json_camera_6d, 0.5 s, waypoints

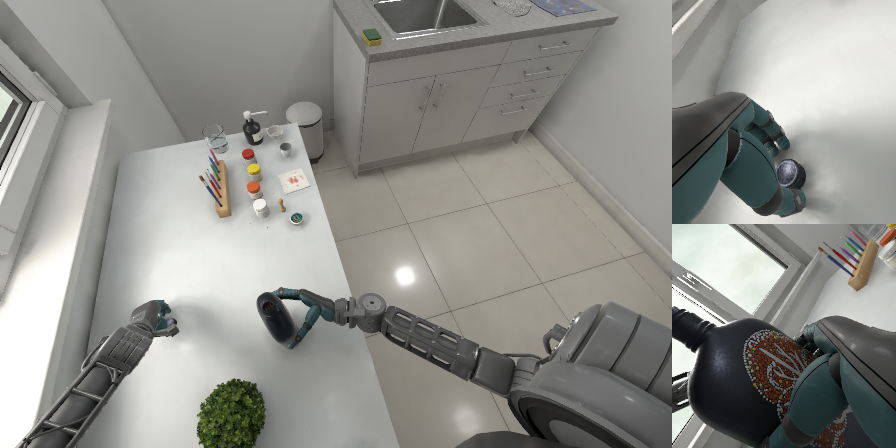R -135 232 647, -82 49 -29, -57 -71 42, 96, tips 14 -12 122, 20 113 119, 3 112 123, -13 111 119. L -469 273 768, 0 52 86, 54 72 -44, 48, tips 15 -16 124, 21 -79 125, 4 -79 125, -13 -80 122. Base. Camera 816, 0 -52 -85
{"right": {"position": [-0.135, 0.232, 0.647], "rotation": [-0.004, -0.511, -0.859, -0.569, -0.705, 0.423], "gripper": 0.096, "thumb": [0.014, -0.012, 0.122], "index": [0.020, 0.113, 0.119], "middle": [0.003, 0.112, 0.123], "ring": [-0.013, 0.111, 0.119]}, "left": {"position": [-0.469, 0.273, 0.768], "rotation": [0.844, -0.458, 0.279, 0.537, 0.723, -0.436], "gripper": 0.048, "thumb": [0.015, -0.016, 0.124], "index": [0.021, -0.079, 0.125], "middle": [0.004, -0.079, 0.125], "ring": [-0.013, -0.080, 0.122]}, "base": [0.000, 0.000, 0.000]}

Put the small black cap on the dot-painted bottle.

{"right": {"position": [-0.135, 0.231, 0.647], "rotation": [-0.004, -0.510, -0.860, -0.569, -0.706, 0.422], "gripper": 0.095, "thumb": [0.014, 0.024, 0.124], "index": [0.021, 0.091, 0.125], "middle": [0.004, 0.094, 0.125], "ring": [-0.012, 0.097, 0.123]}, "left": {"position": [-0.470, 0.276, 0.774], "rotation": [0.844, -0.458, 0.280, 0.537, 0.723, -0.435], "gripper": 0.050, "thumb": [0.015, -0.015, 0.125], "index": [0.021, -0.080, 0.125], "middle": [0.004, -0.079, 0.125], "ring": [-0.013, -0.080, 0.122]}, "base": [0.000, 0.000, 0.000]}
